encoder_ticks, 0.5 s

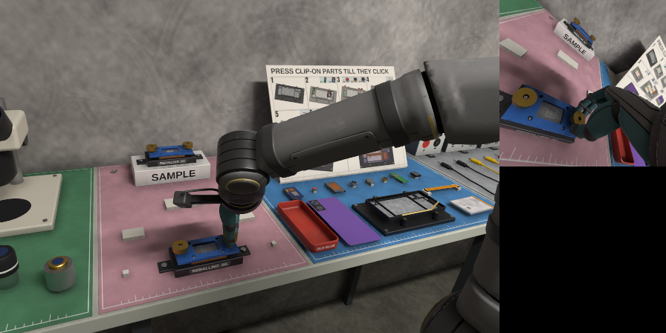R joints 111 8 126 125 -50 54 93, 427 -3 41, -1 1 -100, 65 -76 -2, 18, tips 12 24 104, 20 55 105, 5 54 105. Torso joints 335. Base. Camera 107 358 407, 57 -70 -43, -75 -65 7
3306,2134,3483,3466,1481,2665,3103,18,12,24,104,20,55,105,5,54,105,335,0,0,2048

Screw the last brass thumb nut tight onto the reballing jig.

3437,1704,3448,3132,1963,3020,3400,3,14,33,102,20,51,104,5,50,103,336,0,0,2048
